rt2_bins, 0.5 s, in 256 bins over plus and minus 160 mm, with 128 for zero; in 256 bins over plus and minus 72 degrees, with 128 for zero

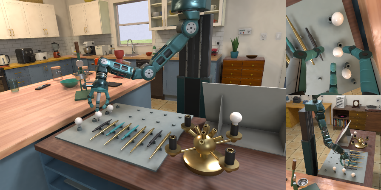R 501 -377 107, 18 -15 -97, -78 -63 -5, 58, tips 0 -37 153, 33 19 153, -32 19 153. Base. Camera 1201 335 481, -82 -48 -31, -49 87 -6

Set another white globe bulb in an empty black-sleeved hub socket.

0 119 117 118 128 126 127 154 128 128 128 128 128 128 128 128 128 128 128 128
